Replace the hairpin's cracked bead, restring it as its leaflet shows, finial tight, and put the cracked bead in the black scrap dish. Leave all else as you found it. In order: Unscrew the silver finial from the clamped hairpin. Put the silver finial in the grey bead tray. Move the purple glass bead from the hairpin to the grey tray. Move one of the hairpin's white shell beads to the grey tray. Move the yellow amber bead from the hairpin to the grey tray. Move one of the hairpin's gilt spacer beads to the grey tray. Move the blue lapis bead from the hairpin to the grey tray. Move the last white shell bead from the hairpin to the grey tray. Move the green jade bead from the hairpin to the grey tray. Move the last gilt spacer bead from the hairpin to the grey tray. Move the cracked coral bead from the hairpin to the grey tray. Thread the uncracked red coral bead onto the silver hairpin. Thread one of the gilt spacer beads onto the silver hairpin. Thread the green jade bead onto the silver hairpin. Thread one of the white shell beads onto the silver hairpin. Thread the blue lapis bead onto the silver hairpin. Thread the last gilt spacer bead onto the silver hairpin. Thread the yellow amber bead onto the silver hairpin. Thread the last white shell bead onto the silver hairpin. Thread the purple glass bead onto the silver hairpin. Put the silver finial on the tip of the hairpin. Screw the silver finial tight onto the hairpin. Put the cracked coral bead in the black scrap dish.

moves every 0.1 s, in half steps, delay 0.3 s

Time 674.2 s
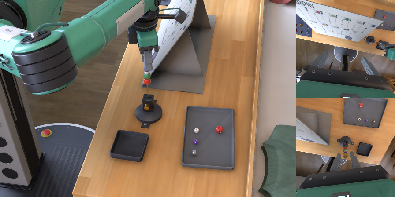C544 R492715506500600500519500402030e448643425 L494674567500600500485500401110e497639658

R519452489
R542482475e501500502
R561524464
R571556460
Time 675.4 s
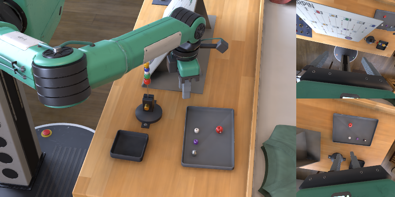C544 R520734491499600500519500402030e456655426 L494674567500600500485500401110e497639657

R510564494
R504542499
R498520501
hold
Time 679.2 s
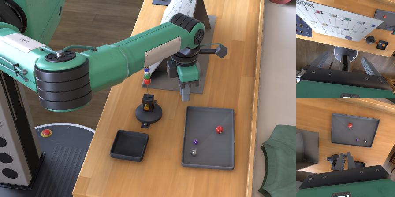C544 R515728493501600500519499402012e453651425 L494674567500600500485500401110e497639657

R454412526e480464504
R449420530501500502500e481464506
R441444535e484470506
R436476536e488480505
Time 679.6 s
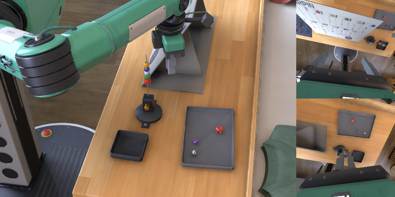C544 R506708498501600499519499402012e448642425 L494674567500600500485500401110e497639657

R452500527
R476512515
R491510505
R496504501
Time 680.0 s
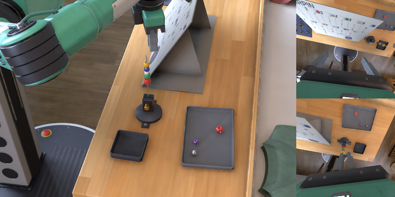C544 R494699505500600500519500402012e444637426 L494674567500600500485500401110e497639657

hold
hold
R498512501
R500526500
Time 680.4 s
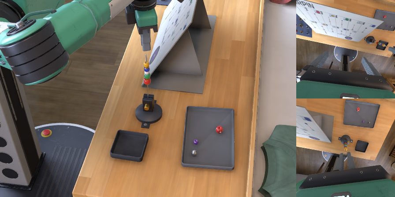C544 R492701506500600500519500402012e445638426 L494674567500600500485500401110e497639657

R500526500
R498520501
R498520501
R497526503
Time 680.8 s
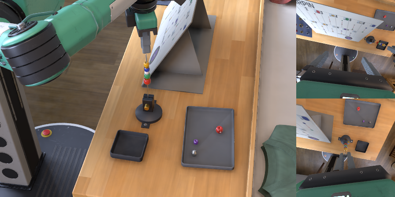C544 R492704506499600500519500402012e446639426 L494674567500600500485500401110e497639657

R498530501
R500528500499500498518
R500518500
hold
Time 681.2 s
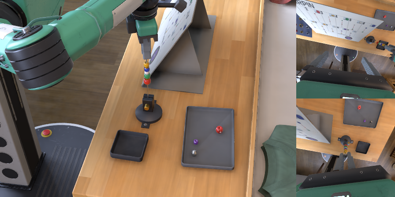C544 R492709506500600500519500402012e447642426 L494674567500600500485500401110e497639657

hold
hold
hold
hold
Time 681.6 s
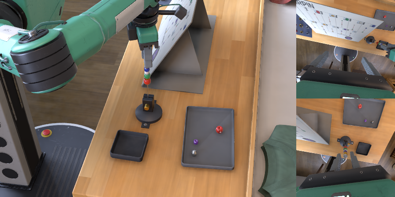C544 R492713506500600499519499402030e448643426 L494674567500600500485500401110e497639657

R498486501
R497472503
R496456501e490480503
R500450497
